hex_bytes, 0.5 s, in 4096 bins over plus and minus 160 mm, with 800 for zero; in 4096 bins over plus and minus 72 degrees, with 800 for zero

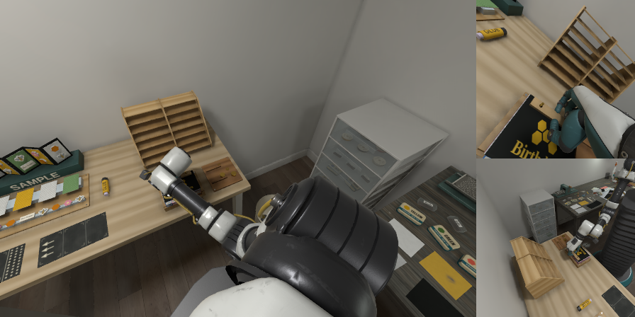R -248 657 484, 1 100 -2, -48 2 88, 6, tips 17 31 107, 18 60 109, 6 45 63, -10 43 56, -22 42 51. Base. Head -55 48. Camera 710, 0 74 67, 100 0 0

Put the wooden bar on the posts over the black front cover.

800800800800800800D858007928247E28B883080080080E800800800800800800800800800800800
